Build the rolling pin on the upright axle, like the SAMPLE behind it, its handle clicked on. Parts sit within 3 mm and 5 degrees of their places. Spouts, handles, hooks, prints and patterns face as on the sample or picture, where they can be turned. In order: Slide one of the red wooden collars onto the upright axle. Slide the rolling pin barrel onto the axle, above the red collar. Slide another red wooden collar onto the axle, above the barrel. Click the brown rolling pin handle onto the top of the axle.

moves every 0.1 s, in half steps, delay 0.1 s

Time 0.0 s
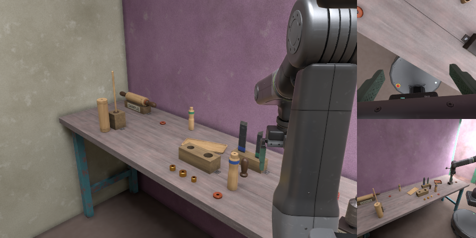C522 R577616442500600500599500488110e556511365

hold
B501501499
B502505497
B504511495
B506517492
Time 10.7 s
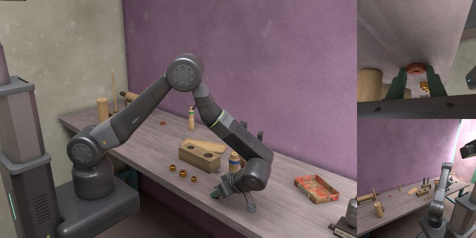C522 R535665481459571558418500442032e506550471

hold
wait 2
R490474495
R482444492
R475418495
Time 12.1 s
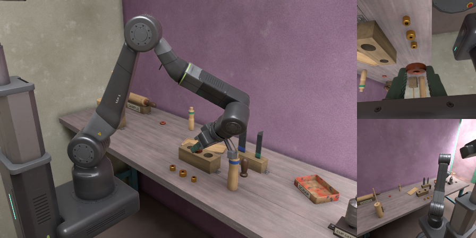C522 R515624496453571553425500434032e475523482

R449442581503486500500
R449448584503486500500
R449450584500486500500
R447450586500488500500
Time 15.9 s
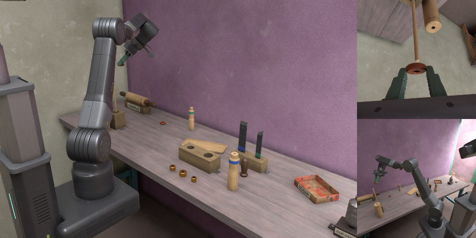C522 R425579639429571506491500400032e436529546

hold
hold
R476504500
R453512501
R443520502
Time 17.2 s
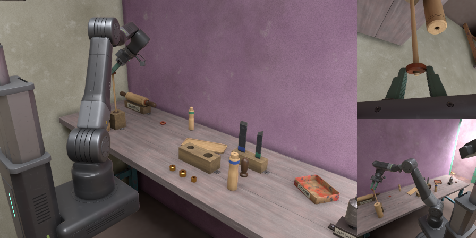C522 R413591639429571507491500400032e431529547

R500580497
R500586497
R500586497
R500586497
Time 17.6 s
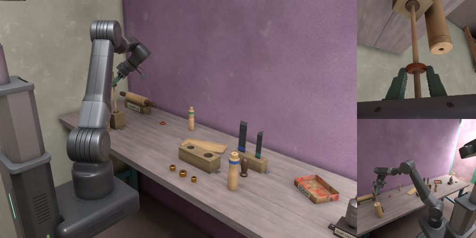C522 R413606639429570506491500400032e432532551

R500588497
R500586497
R500582497
R500568497
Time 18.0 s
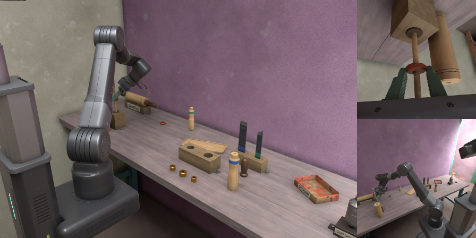C522 R413628639429570506491500400032e433538558

R500554497
R502536499
R500524497
R500512497
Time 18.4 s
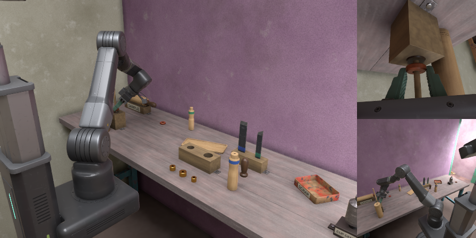C522 R413640639429571506491500400032e434543563

hold
hold
R500500497500500500524
hold
hold
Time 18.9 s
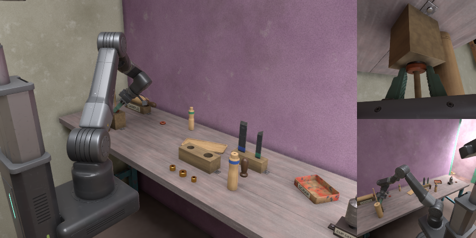C522 R413643639429570507491500400032e434544564

hold
hold
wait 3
R519478497
R540456494
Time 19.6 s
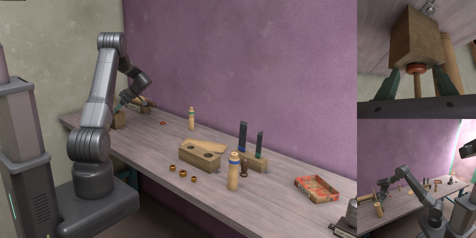C522 R413643639429571506491500400056e434544564

R557436493
R562424492500500497500
R546422489499500487500
R519428489499500477500
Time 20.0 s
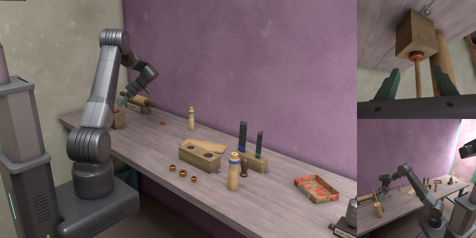C522 R424631638430571507491500400056e438539559

R492436488498500470500
R477444488497500466532
R468450488497500463500
R467456486496500461500
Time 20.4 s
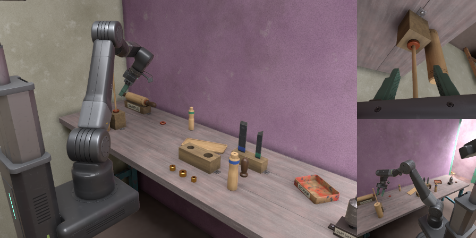C522 R424617636446584505491500400056e432531550

R467462486496500461500
R470468487496500461500
R473472487497500463500
R473478487497500463500
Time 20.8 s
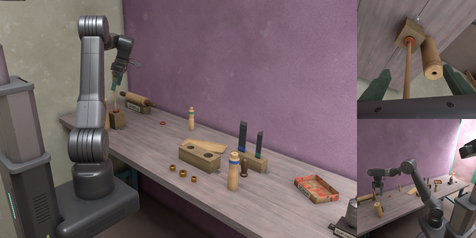C522 R417608634473596502491500400088e421526544

R467486484497500466500
R458494479499500472500
R447518472500500484500
R441542469
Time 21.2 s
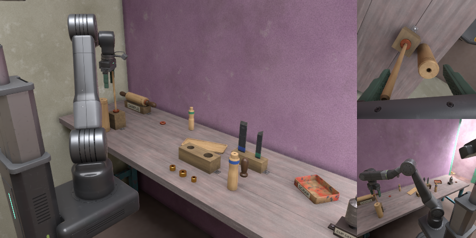C522 R410605631498600501491500400088e413525540

R455546476499498498500
R474536483
R491520489
hold
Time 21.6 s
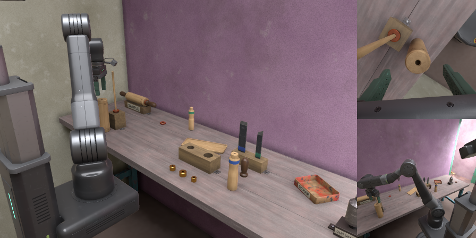C522 R401613626501600500491500400088e408525539

hold
hold
R503520500501500502488
R506542500
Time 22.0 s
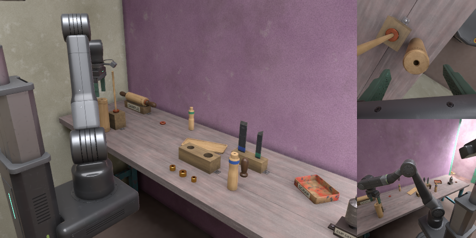C522 R400615626500600500491500400088e408525539

R507554499
R504552499
R503544497
R500530497
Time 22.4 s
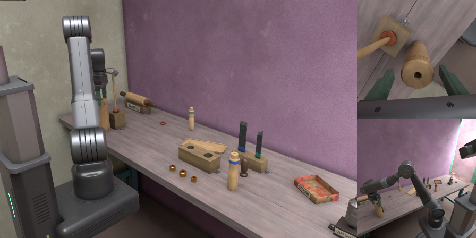C522 R401627626500600500491500400076e408527542

R500514497
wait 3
R500498497500500500460
R500498497500500500460
R502498499500500500460
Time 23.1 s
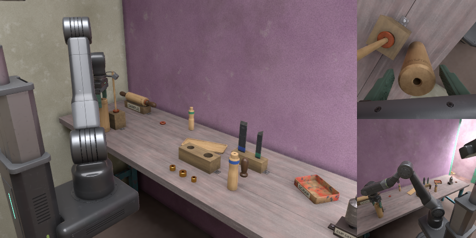C522 R401630626500600500491500400076e407528544

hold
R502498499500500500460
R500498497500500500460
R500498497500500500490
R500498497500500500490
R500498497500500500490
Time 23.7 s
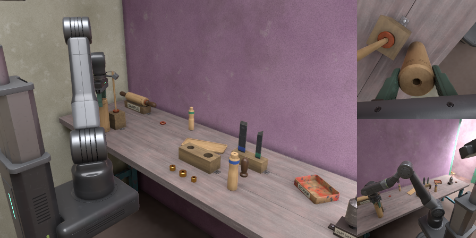C522 R401630626500600500491500400052e407528544

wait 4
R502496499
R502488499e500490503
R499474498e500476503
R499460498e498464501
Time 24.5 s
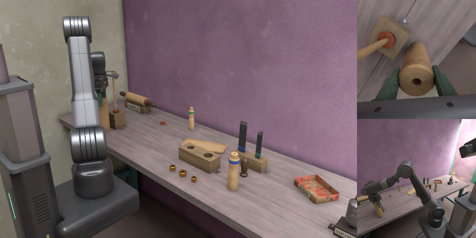C522 R401628626500600500491500400053e407527544

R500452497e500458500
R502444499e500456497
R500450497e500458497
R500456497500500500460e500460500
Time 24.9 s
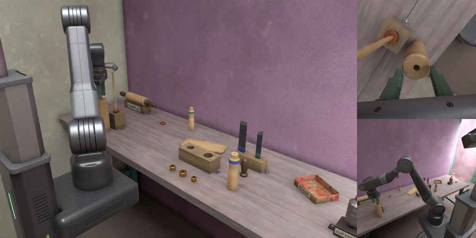C522 R401619626500600500491500400045e407518543

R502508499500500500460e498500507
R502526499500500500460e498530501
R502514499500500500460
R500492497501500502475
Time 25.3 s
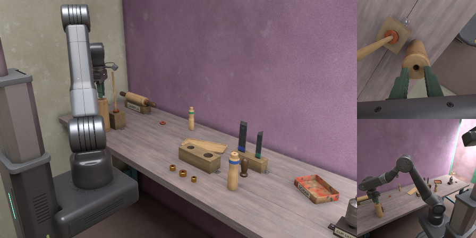C522 R401618626500600500491500400014e407517544

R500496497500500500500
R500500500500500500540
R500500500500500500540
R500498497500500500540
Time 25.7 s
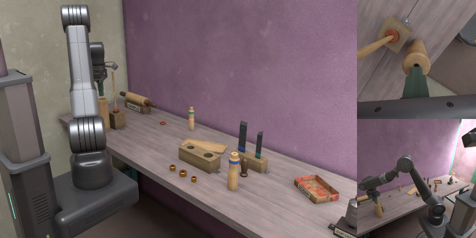C522 R401618626500600500491500400000e407517543

R500498497500500500540
R500498497500500500540
R502500499500500500540
hold
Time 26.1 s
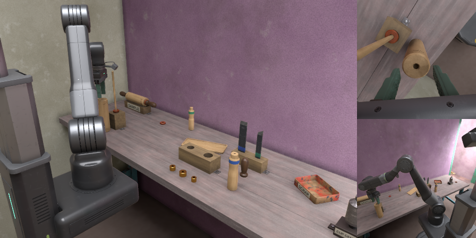C522 R401618626500600500491500400065e407517543

hold
R500504497
R502522499
R502540499
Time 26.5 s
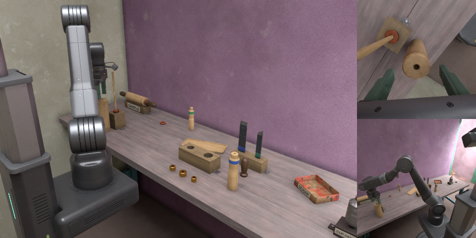C522 R401619626500600500491500400076e407517543

R502548499
R500546497
R500538497
R500526497
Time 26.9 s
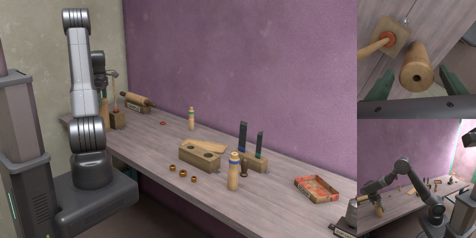C522 R401629626500600500491500400076e406520547

hold
hold
R502498499
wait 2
R500498497500500500460
